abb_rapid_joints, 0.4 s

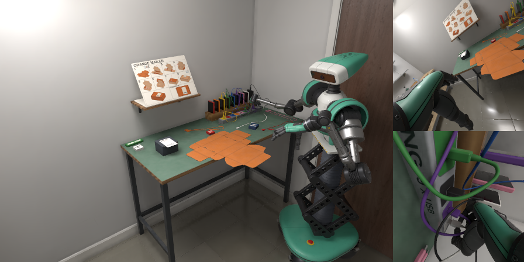R joints 25 45 23 56 -31 -68 -1, 307 -837 911, -70 -53 -49, 62 -78 -4, 4, tips 19 34 106, 18 60 107, 6 46 63, -10 43 56, -22 41 51. L joints 7 48 45 132 85 -96 -6, 370 341 1129, 24 -13 -96, -84 46 -27, 96, tips 15 12 123, 21 -106 124, 4 -106 125, -13 -107 122, -28 -104 102. Torso joints 273. Base. Camera 729 1566 1763, 5 -91 -42, -100 -4 -4
T_ROB_R: MoveAbsJ [24.8,45.5,23.3,55.7,-31.5,-67.7,-1.1], vmax, fine, tool0;
T_ROB_R: g_MoveTo 3.9;
T_ROB_R: Set_thumb [18.7,33.9,106.2];
T_ROB_R: Set_index [18.5,60.2,107.4];
T_ROB_R: Set_middle [6.2,45.5,62.5];
T_ROB_R: Set_ring [-10.3,43.2,56.0];
T_ROB_R: Set_little [-21.9,41.5,51.0];
T_ROB_L: MoveAbsJ [7.2,47.6,44.6,132.2,85.0,-96.4,-6.4], vmax, fine, tool0;
T_ROB_L: g_MoveTo 96.0;
T_ROB_L: Set_thumb [15.1,12.0,123.1];
T_ROB_L: Set_index [21.1,-105.7,124.2];
T_ROB_L: Set_middle [4.0,-106.2,125.3];
T_ROB_L: Set_ring [-12.5,-106.9,121.5];
T_ROB_L: Set_little [-28.1,-104.4,102.2];
Set_torso [273.2];
Set_base [0.0,0.0,0.0];

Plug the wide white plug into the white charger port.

T_ROB_R: MoveAbsJ [24.7,45.4,23.2,55.3,-31.6,-67.4,-0.7], vmax, fine, tool0;
T_ROB_R: g_MoveTo 0.0;
T_ROB_R: Set_thumb [19.6,39.4,103.9];
T_ROB_R: Set_index [19.3,55.4,105.0];
T_ROB_R: Set_middle [6.3,45.5,62.5];
T_ROB_R: Set_ring [-10.6,42.7,56.5];
T_ROB_R: Set_little [-21.5,41.5,50.9];
T_ROB_L: MoveAbsJ [7.2,47.7,44.5,132.2,85.0,-96.3,-6.3], vmax, fine, tool0;
Set_base [0.1,0.0,0.0];
